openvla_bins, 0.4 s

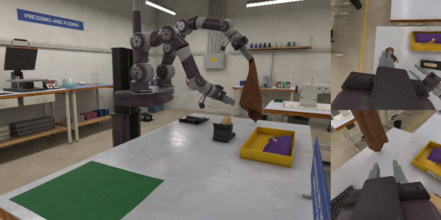R 339 -44 1217, 83 40 39, 35 17 -92, 40. L 469 -293 1282, 57 82 -5, -57 35 -74, 2. Base. Camera 1195, 0 -98 -19

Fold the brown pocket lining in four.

135 125 140 128 137 130 108 128 128 128 128 128 128 1 128 128 128
